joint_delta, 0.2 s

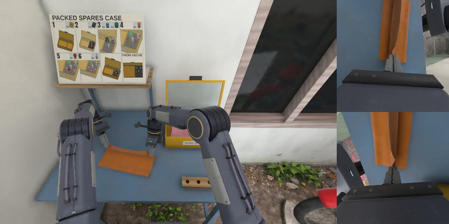R joints -30 64 -5 66 5 75 -53, 459 87 56, -38 13 -92, 91 -11 -39, 2. L joints 10 67 -31 40 19 109 -120, 517 335 52, -52 -40 -76, -85 19 48, 2. Torso joints 475. Base. Head 0 41. Camera 58 2 697, 75 0 -66, 0 -100 0

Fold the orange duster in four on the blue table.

R507549498435493558499498 L509540499445494525520498 B500500500
